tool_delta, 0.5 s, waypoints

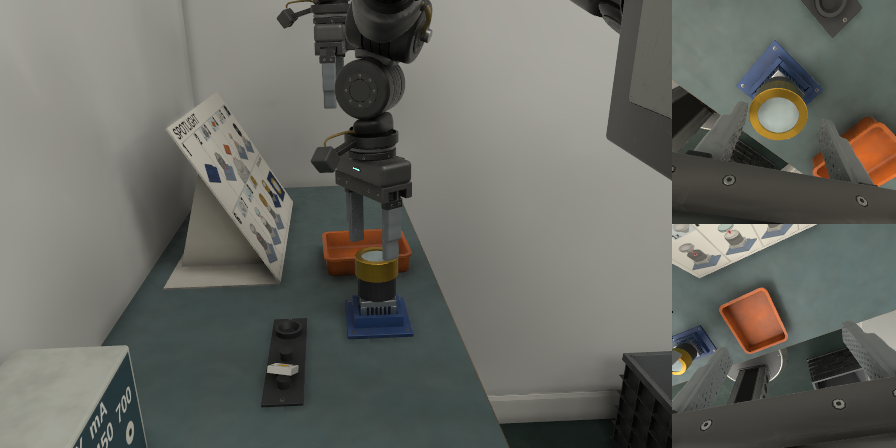R -7 135 1004, 0 100 0, 12 0 99, 110. L 40 294 711, 0 100 0, -53 0 85, 70. Base. Camera 414, -1 35 94, 100 3 0

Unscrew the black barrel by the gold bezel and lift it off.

R500500500 L499495549500500515500
